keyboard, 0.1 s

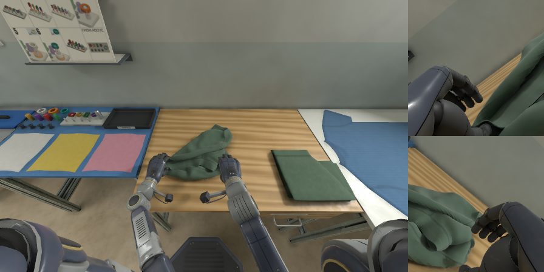R 78 566 302, -3 91 42, -6 -42 90, 50, tips 15 14 124, 21 79 125, 4 80 125, -12 80 121, -28 82 110. L -184 643 380, 14 72 68, -13 69 -71, 33, tips 15 -21 124, 21 -69 125, 4 -70 125, -13 -68 122, -28 -72 109. Base. Head 0 49. Camera 805, 0 75 66, 100 0 0

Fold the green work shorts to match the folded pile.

L> f1 s1 x7 thumb 0 -1 0 index 0 2 0 middle 0 1 0 ring 0 2 0 little 0 2 0
